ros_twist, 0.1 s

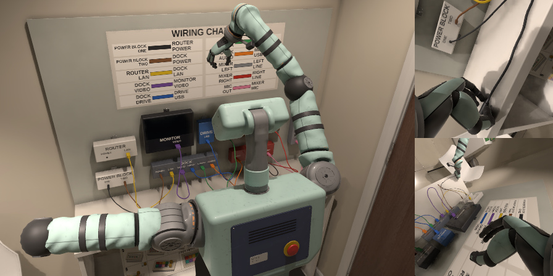R 524 -81 620, 45 -30 -84, 28 94 -19, 31, tips 13 17 105, 17 61 105, 4 61 105. L 418 480 -1, 4 34 -94, -100 9 -1, 5, tips 14 -26 90, 15 -52 91, 5 -36 62. Base. Camera -511 346 921, 82 -30 -48, -34 -94 1

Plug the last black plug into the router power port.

right_twist: {linear: {x: 0.000, y: 0.000, z: 0.000}, angular: {x: 0.00, y: 0.00, z: 0.00}}
right_gripper: {position: 0.031}
right_thumb: {thumb_x: 0.000, thumb_y: 0.000, thumb_z: 0.000}
right_index: {index_x: 0.000, index_y: 0.000, index_z: 0.000}
right_middle: {middle_x: 0.000, middle_y: 0.000, middle_z: 0.000}
left_twist: {linear: {x: 0.000, y: 0.000, z: 0.000}, angular: {x: 0.00, y: 0.00, z: 0.00}}
left_gripper: {position: 0.001}
left_thumb: {thumb_x: 0.000, thumb_y: 0.000, thumb_z: 0.000}
left_index: {index_x: 0.000, index_y: 0.010, index_z: -0.007}
left_middle: {middle_x: 0.000, middle_y: 0.000, middle_z: 0.000}
cmd_vel: {linear: {x: 0.000, y: 0.000}, angular: {z: 0.00}}
